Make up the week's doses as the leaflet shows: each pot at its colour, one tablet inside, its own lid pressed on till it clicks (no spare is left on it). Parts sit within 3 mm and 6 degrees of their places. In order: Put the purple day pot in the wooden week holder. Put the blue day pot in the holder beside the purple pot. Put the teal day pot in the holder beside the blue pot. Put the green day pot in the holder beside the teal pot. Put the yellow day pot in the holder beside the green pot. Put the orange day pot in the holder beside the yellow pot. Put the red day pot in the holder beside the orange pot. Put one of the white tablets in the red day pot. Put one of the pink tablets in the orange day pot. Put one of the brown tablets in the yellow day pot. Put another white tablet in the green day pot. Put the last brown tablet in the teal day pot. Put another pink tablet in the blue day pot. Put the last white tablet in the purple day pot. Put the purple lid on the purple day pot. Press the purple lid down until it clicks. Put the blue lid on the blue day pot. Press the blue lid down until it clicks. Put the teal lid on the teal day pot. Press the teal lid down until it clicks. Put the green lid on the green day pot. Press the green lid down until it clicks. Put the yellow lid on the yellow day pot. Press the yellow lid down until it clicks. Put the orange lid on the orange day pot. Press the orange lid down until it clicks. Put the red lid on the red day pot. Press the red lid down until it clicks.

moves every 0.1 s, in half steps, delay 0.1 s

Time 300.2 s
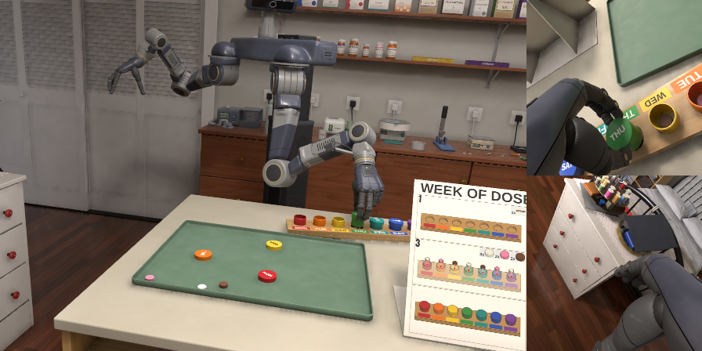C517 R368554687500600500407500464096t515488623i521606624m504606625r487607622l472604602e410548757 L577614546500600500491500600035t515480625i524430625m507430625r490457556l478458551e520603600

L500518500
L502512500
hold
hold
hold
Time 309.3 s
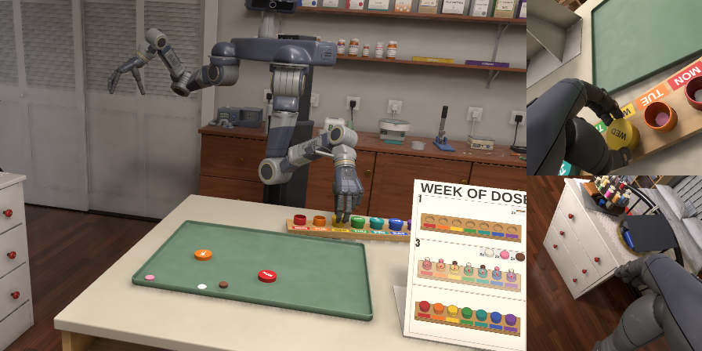C517 R368554687500600500407500464096t515488623i521606624m504606625r487607622l472604602e410548757 L562616546500600500492500600035t514479624i524430625m506430625r490457556l478458551e517605617

hold
Lt501492499i500504500m500504499
Lt500499500i500501500m500501500
Lt500502500i500499500m500499500
Lt500502500i500497500m500497500
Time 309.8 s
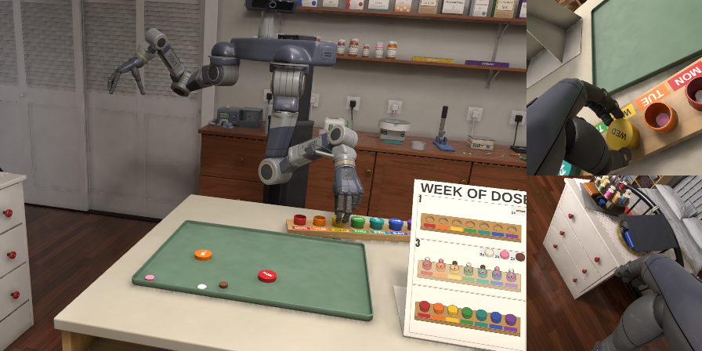C517 R368554687500600500407500464096t515488623i521606624m504606625r487607622l472604602e410548757 L563616545501600500492500600037t514481625i524429626m506429626r490457556l478458551e517605616

Lt500503500i500496500m500496500
Lt500506500i500493500m500493500r500501502l500501502
Lt501504500r500503503l500501504
Lr500502506l500501503
Lt501500500r500501504l501501505
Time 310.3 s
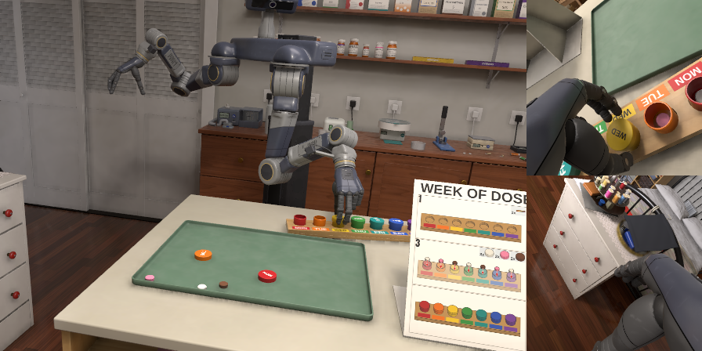C517 R368554687500600500407500464096t515488623i521606624m504606625r487607622l472604602e410548757 L563616545501600500492500600050t514486625i524422626m506421626r490460559l478460554e517605616

hold
L502496500r500500502l501501503
L502492500r500500502l500500502
L501486506m501500500r500500502
L501484515r500500502l500500501
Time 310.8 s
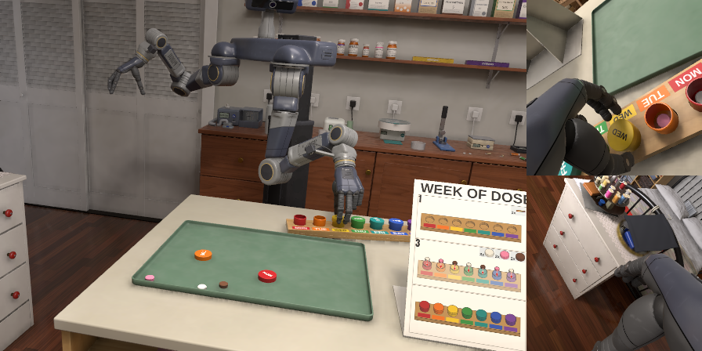C517 R368554687500600500407500464096t515488623i521606624m504606625r487607622l472604602e410548757 L562615545501600500492500600050t515486625i524421626m506421626r490460564l479461559e517605615

L499488528r500500502
L498498544
L498508540
L500518522500500502500
L501524506
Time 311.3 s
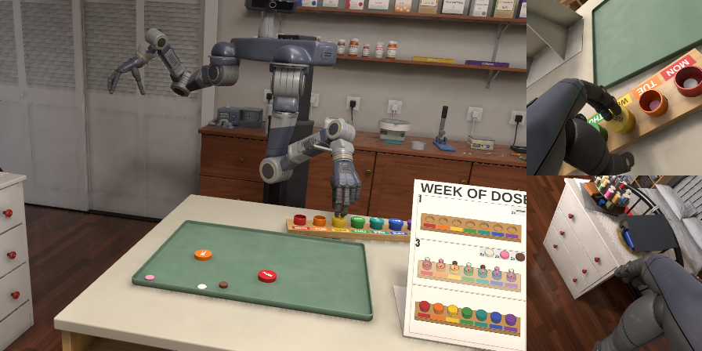C517 R368554687500600500407500464096t515488623i521606624m504606625r487607622l472604602e410548757 L562614554501600499492501600050t515486625i524421626m507421625r490460566l479461560e518605626

L502534502
L501542504
L501544504i500499500m500499501
L503538505
L504524503i500499501
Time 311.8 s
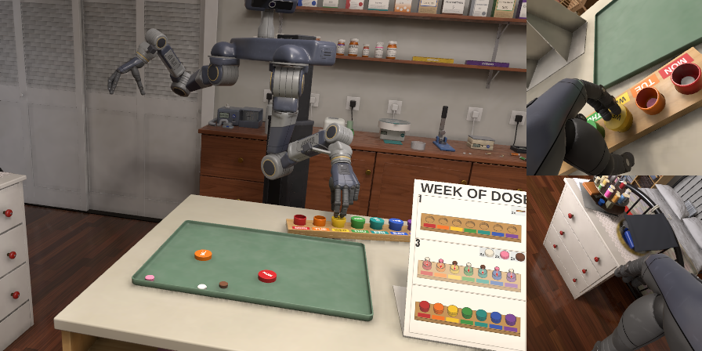C517 R368554688500600499407500464096t515488623i521606624m504606625r487607622l472604602e410548757 L561615554501600494491506599050t515486625i524421624m506421624r490460566l479461560e519604632

L502508500
L502494500m500499503
L503490482i500499501m500499502
L507492452
L508500449m500500499
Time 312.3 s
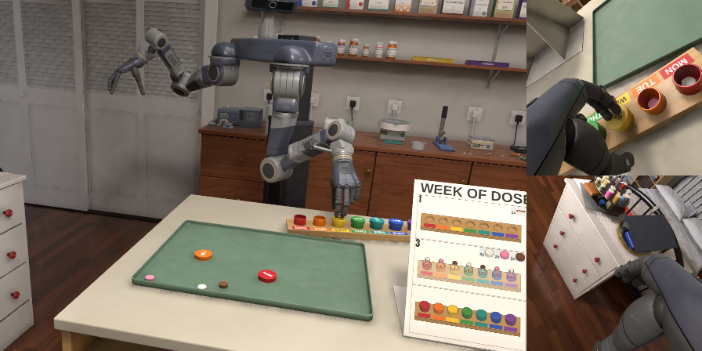C517 R368554687500600500407500464096t515488623i521606624m504606625r487607622l472604602e410548757 L562613551500600499492501600051t515486625i524420626m506420627r490460566l479461560e517605618

L504510470i500501500
L503516493
L504516503
L502510502
Lm500501500
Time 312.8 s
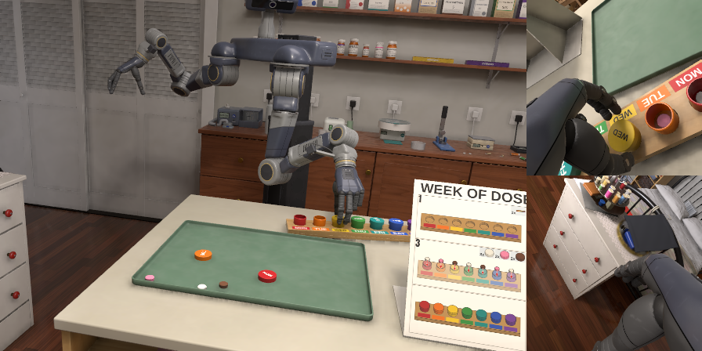C517 R368554687500600500407500464096t515488623i521606624m504606625r487607622l472604602e410548757 L563616546500600500492500600051t515486625i524421626m506420626r490460566l479461560e517605616

hold
hold
hold
Lt500495500i500506500m500505500
hold
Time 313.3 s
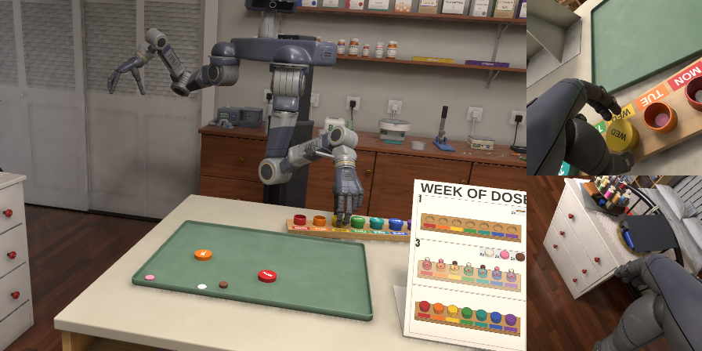C517 R368554687500600500407500464096t515488623i521606624m504606625r487607622l472604602e410548757 L562617545500600500492500600048t515485625i524422626m506422626r490460566l479461560e517605617

Lt500495500i500506500m500505500
Lt500495500i500507500m500505500
Lt500495500i500507500m500505500
Lt500501500i500502500m500506500
Lt500496499i500504499m500501499
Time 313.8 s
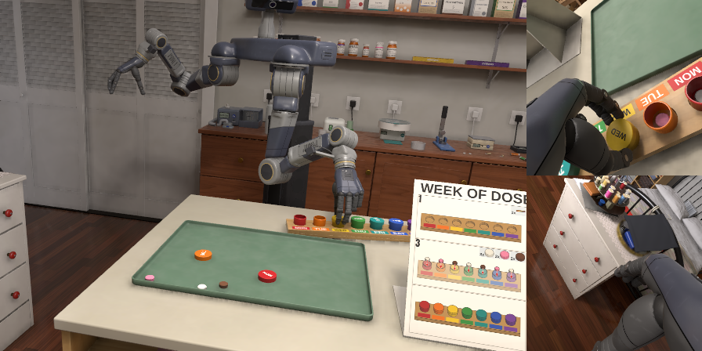C517 R368554687500600500407500464096t515488623i521606624m504606625r487607622l472604602e410548757 L562616545500600500492500600037t515482625i524430626m506430626r490460566l479461560e517605617

L502502500t501491498i499505498m500502498r500499499l500500499
Lt501486497i499506498m500503498r500500497l501500497
Lt501487498
L502496500i499507499m500504499r500500497l501499497
L502492500r500500497
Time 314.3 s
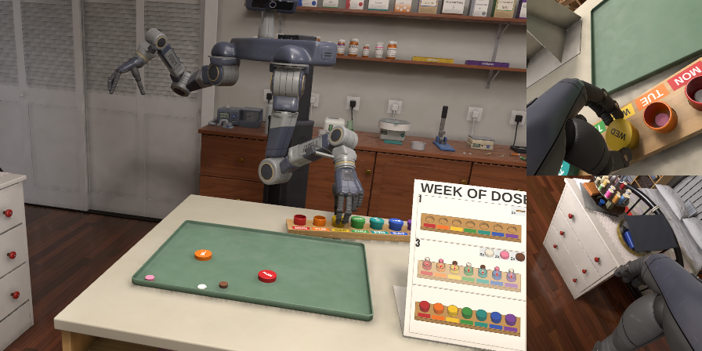C517 R368554687500600500407500464096t515488623i521606624m504606625r487607622l472604602e410548757 L562616545500600500492500600035t515480624i524430626m506429625r490460563l479460556e517605617

L502486500r500500497l500500498
L502482500m500505499r500500497l500500498
L504484501l500500498
L504490501i499508498r500499497l500499498
L502494502t502487498l500499498
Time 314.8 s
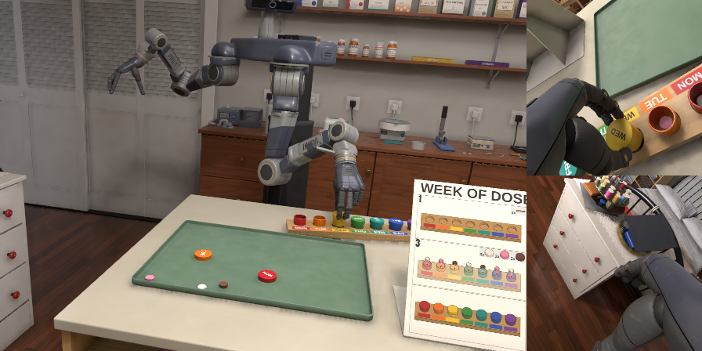C517 R368554687500600500407500464096t515488623i521606624m504606625r487607622l472604602e410548757 L563613545500600500492500600035t515480624i524431626m506430625r490460559l479460553e516605612

hold
Lr499499499l500499499
hold
hold
L500502498t501487498r500499499l500500499
L500506500
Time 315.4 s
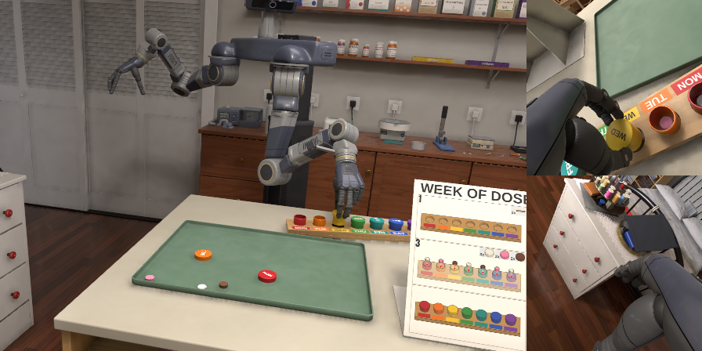C517 R368554687500600500407500464096t515488623i521606624m504606625r487607622l472604602e410548757 L562613545500600500492500600035t515480624i524431626m506430625r490458556l478458551e516605612

L502510500
L502514500
L502518502
L500518502
L500512502
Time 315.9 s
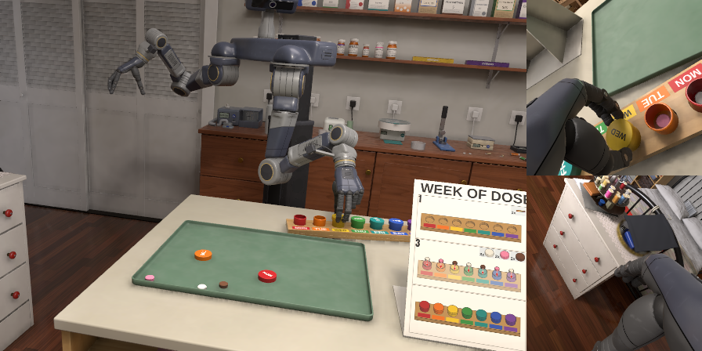C517 R368554687500600500407500464096t515488623i521606624m504606625r487607622l472604602e410548757 L562616545500600500492500600035t515480624i524431626m506430625r490458556l478458551e517605617

hold
hold
Lt501494499i499504499m500502499
Lt501500500i500501500m500501500
Lt500501500i500499500m500499500
Lt500502500i500497500m500497500
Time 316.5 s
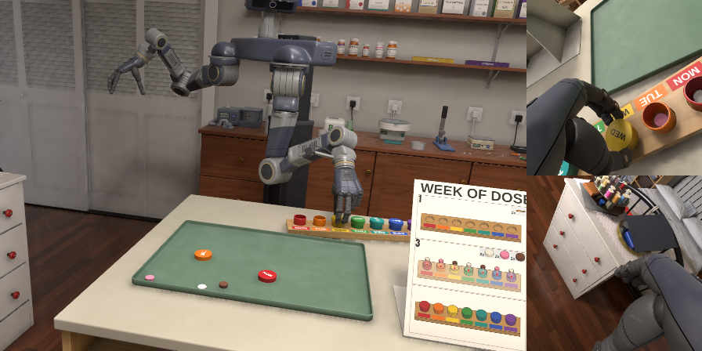C517 R368554687500600500407500464096t515488623i521606624m504606625r487607622l472604602e410548757 L562617545500600500492500600038t515482625i524430626m506429625r490458556l478458551e517605618

Lt500503500i500496500m500496500
Lt500507500i500490500m500492500r500501502l500501501
Lt500504500m500493500r500503503l501502505
Lr500501506l501501504
Lr500500504l501502504
Lr500500503l500501504
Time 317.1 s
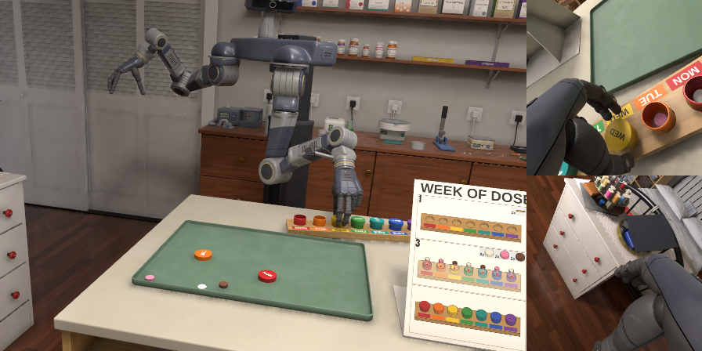C517 R368554687500600500407500464096t515488623i521606624m504606625r487607622l472604602e410548757 L562617546500600500492500600053t514487624i524419626m506420625r490460561l478460555e517605618

L495488495t501499500r500500502l500501504
L478466486r500500502l500500503
L455462471r500500502
L427476454r500500502
L413490445r500500502
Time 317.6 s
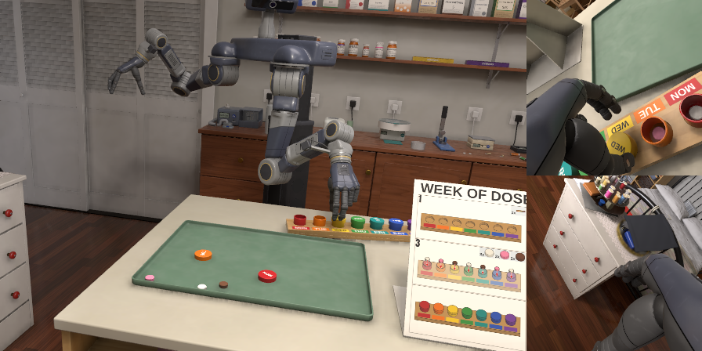C517 R368554687500600500407500464096t515488623i521606624m504606625r487607622l472604602e410548757 L555611541500600500492500600052t515487624i524419626m506420625r490460564l478461559e516605614

L409496442
L407500442
L407500442
L407500442
L407500444e466490467
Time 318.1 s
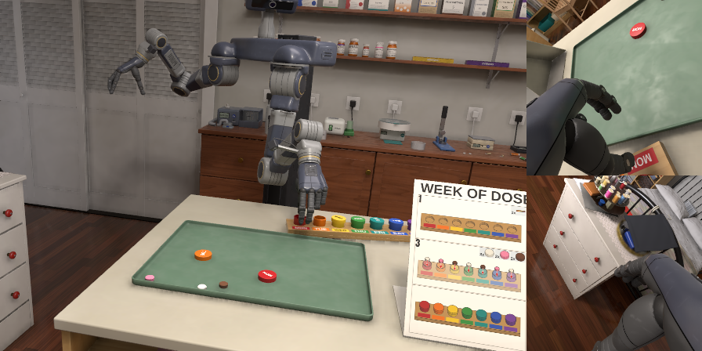C517 R368554687500600500407500464096t515488623i521606624m504606625r487607622l472604602e410548757 L529610525500600500492500600052t515487624i524419626m506420625r490460566l478461560e513604610

L409498444
L409498442
L409500442
L407500442
L407498444
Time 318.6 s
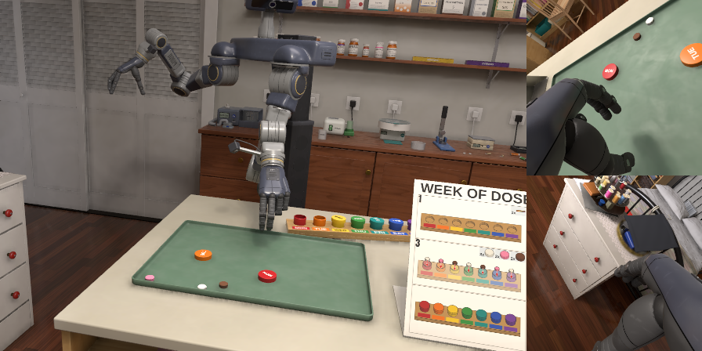C517 R368554687500600500407500464096t515488623i521606624m504606625r487607622l472604602e410548758 L503611509500600500492500600052t515487624i524419626m506420625r490460566l478461560e502600599

L409498444
L409502444
L411510444
L425522453
L449536468
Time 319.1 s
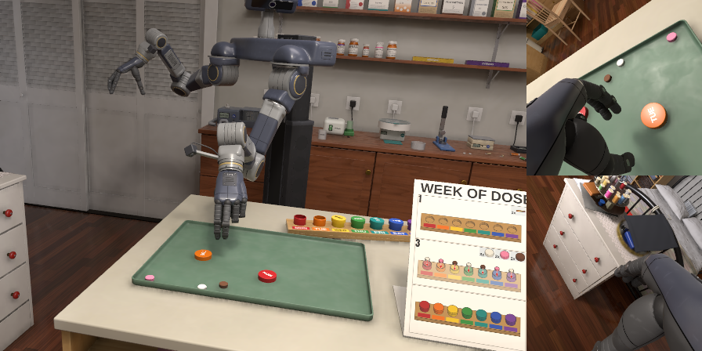C517 R368554687500600500407500464096t515488623i521606624m504606625r487607622l472604602e410548758 L478612493500600500492500600052t515487624i524419626m506420625r490460566l478461560e491591588

L474534485
L495518495
L502504500
hold
hold
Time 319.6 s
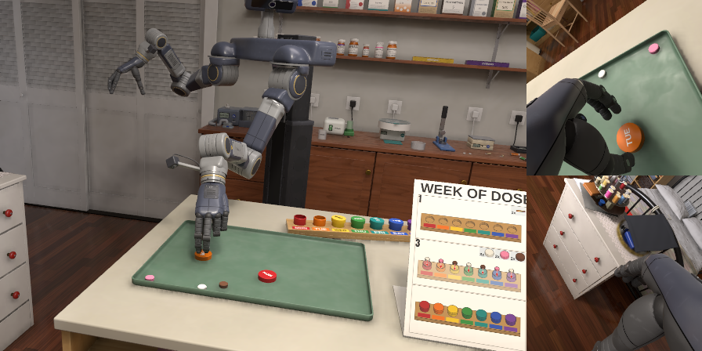C517 R368554687500600500407500464096t515488623i521606624m504606625r487607622l472604602e410548758 L473618490500600500492500600052t515487624i524419626m506420625r490460566l478461560e491591588

L502518500
L504534501
L504534501
L504524501
hold
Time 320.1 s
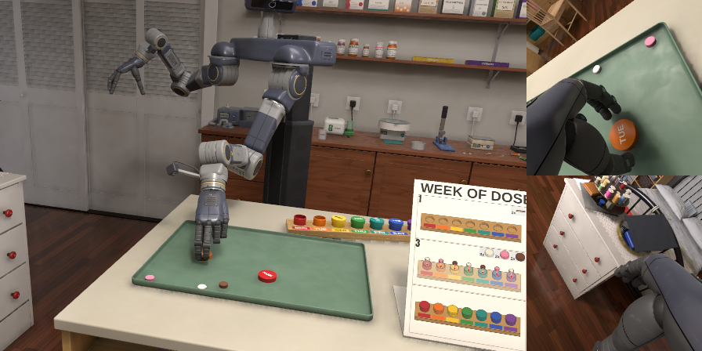C517 R368554687500600500407500464096t515488623i521606624m504606625r487607622l472604602e410548758 L473624490500600500492500600052t515487624i524419626m506420625r490460566l478461560e492592589

L502502500
Li500501500
hold
Lt500496500i500504500m500504500
Lt500495500i500505500m500505500
Li500505500m500505500
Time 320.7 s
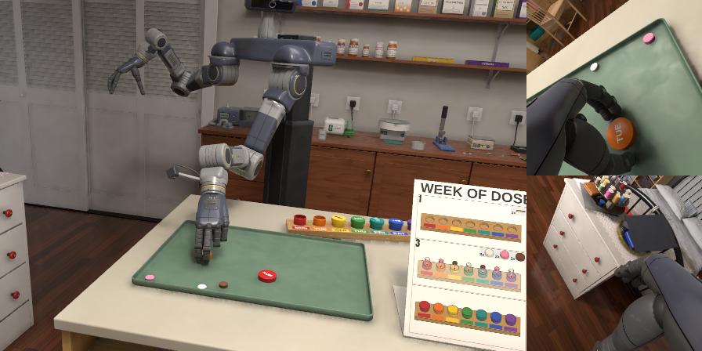C517 R368554687500600500407500464096t515488623i521606624m504606625r487607622l472604602e410548758 L473624490500600500492500600047t515485625i524422626m506423625r490460566l478461560e492592589

Lt500496500i500506500m500505500
Lt500496500i500506500m500505500
Lt500496500i500506500m500505500
Lt500495500i500507500m500505500
Lt500500499i500504500m500501500
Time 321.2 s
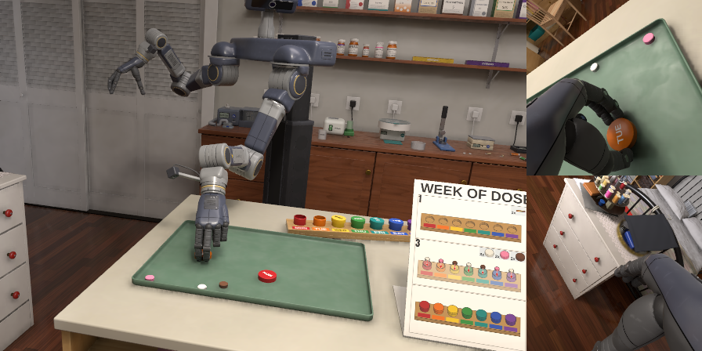C517 R368554687500600500407500464096t515488623i521606624m504606625r487607622l472604602e410548758 L473624490500600500492500600037t515481625i524429626m506430625r490460566l478461560e492592589

Lt500494499i499503499m500501499
Lt501488498i499505498m500504498r500500497l501499498
L502498500t501483497i499507498m500506498
L502474500t501485497i499508498r500500497l501499497
L507446503t501485497m500507498r500500497
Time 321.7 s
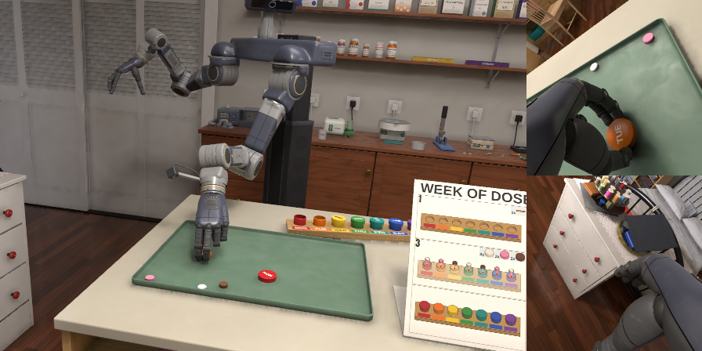C517 R368554687500600500407500464096t515488623i521606624m504606625r487607622l472604602e410548758 L473622490500600500492500600035t515480624i524430625m506430625r490460563l479460557e492592589

L528436522r500500497l500500498
L555444541r500500497l500500498
L575466553
L584486559r500499497l500499498
L588496562
